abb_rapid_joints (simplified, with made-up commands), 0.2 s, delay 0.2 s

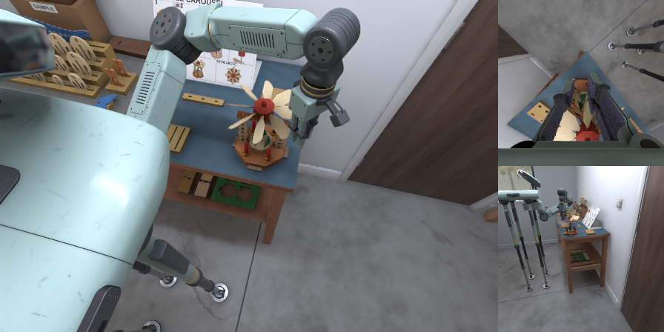R joints 0 115 66 103 59 105 19, 443 -362 1057, 0 0 -100, -75 66 0, 23. Torso joints 608. Base. Camera 48 -323 1541, 50 12 -86, 24 -97 0
MoveAbsJ [0.1,115.0,66.3,103.0,59.5,105.1,19.1], v10, fine, tool0;
g_MoveTo 23.0;
Set_torso [608.1];
Set_base [0.0,0.0,0.0];

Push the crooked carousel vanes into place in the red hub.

MoveAbsJ [-1.2,113.5,67.1,105.6,60.6,103.6,18.9], v60, fine, tool0;
